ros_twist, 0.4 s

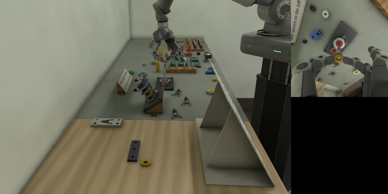R 233 -505 143, 2 12 -99, -99 17 0, 22, tips 0 -26 159, 30 95 176, 0 19 161, -30 95 176. Base. Camera 1195 663 552, -53 -76 -38, -81 58 -3

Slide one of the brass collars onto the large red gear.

twist: {linear: {x: -0.004, y: -0.003, z: -0.076}, angular: {x: 0.00, y: 0.00, z: 0.00}}
gripper: {position: 0.007}
thumb: {thumb_x: 0.000, thumb_y: 0.000, thumb_z: 0.000}
index: {index_x: 0.000, index_y: 0.000, index_z: 0.000}
middle: {middle_x: 0.000, middle_y: 0.000, middle_z: 0.000}
ring: {ring_x: 0.000, ring_y: 0.000, ring_z: 0.000}
cmd_vel: {linear: {x: 0.000, y: 0.000}, angular: {z: 0.000}}
